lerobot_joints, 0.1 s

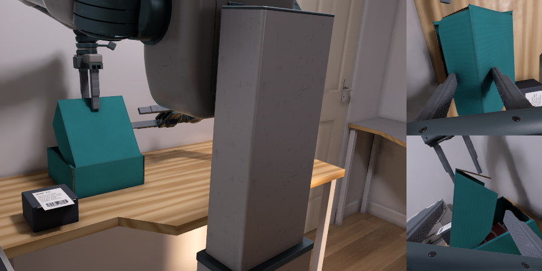R joints 49 46 -79 71 -5 61 -83, 622 -163 201, 9 100 0, 78 -7 -62, 116. L joints 101 8 -117 76 -67 71 -32, 646 -2 264, -10 0 -99, -99 5 10, 68. Torso joints 886. Base. Camera -571 583 547, 71 -65 -27, -66 -75 6
{"right_j1.pos": 49.4, "right_j2.pos": 46.1, "right_j3.pos": -79.4, "right_j4.pos": 70.9, "right_j5.pos": -5.1, "right_j6.pos": 61.4, "right_j7.pos": -82.6, "right_grip.pos": 90, "left_j1.pos": 100.8, "left_j2.pos": 7.7, "left_j3.pos": -116.6, "left_j4.pos": 76.4, "left_j5.pos": -67.4, "left_j6.pos": 71.4, "left_j7.pos": -31.6, "left_grip.pos": 53, "t1.pos": 886.0, "forward.pos": 0.0, "left.pos": 0.0, "turn_left.pos": 0.0}

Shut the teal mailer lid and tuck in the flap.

{"right_j1.pos": 49.4, "right_j2.pos": 46.1, "right_j3.pos": -79.4, "right_j4.pos": 70.9, "right_j5.pos": -5.1, "right_j6.pos": 61.4, "right_j7.pos": -82.6, "right_grip.pos": 90, "left_j1.pos": 100.4, "left_j2.pos": 7.5, "left_j3.pos": -116.7, "left_j4.pos": 76.0, "left_j5.pos": -67.4, "left_j6.pos": 71.5, "left_j7.pos": -31.8, "left_grip.pos": 53, "t1.pos": 885.8, "forward.pos": 0.0, "left.pos": 0.1, "turn_left.pos": 0.0}
